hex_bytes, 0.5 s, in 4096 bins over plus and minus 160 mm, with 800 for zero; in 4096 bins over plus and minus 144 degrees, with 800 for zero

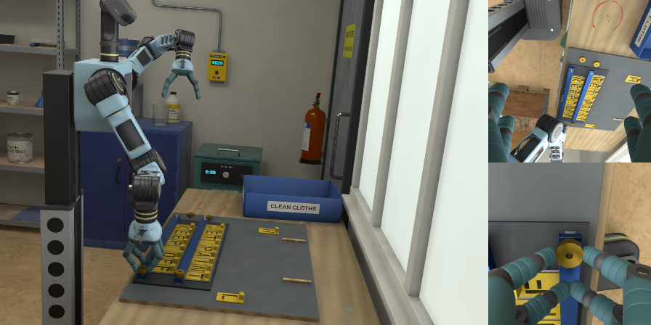R -227 601 1250, -1 100 8, -100 -2 5, 19, tips 18 -18 130, 19 18 131, -19 6 127, -19 -5 127. L -228 208 1928, 3 94 -34, 100 1 10, 112, tips 19 66 131, 19 -66 131, -19 -66 131, -19 66 131. Base. Camera 652, 2 23 97, 100 -7 0

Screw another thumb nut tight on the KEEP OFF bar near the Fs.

87F73B7E78437ECB4FF4E80A7F48097F380680380080E8058008008008047FE7FE800800800000800800800800800800800800800800800800800800800
